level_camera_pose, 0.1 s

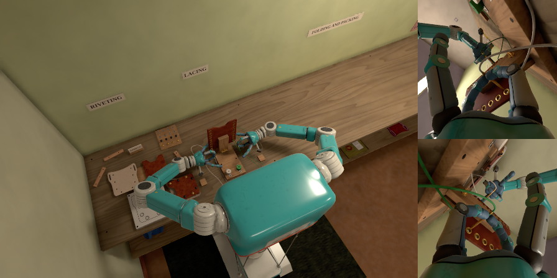R 94 1277 768, -91 14 -39, -13 -99 -5, 0, tips 0 -6 111, 80 0 120, 0 7 111, -79 0 120. L -28 1276 712, 92 14 36, -13 99 -6, 0, tips 0 6 111, 80 0 119, 0 -6 111, -80 0 120. Base. Camera 1379, -4 84 54, 100 5 0
R524819442409514461487401495000t500500500i500500500m500500500r500500500 L493819428592514536487599494000t500500500i500500500m500500500r500500500 B500500500

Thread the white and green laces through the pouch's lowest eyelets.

R523819442t500503498m500494495r500500499 L493819429592514536487599494000t500497498m500505497r500500499
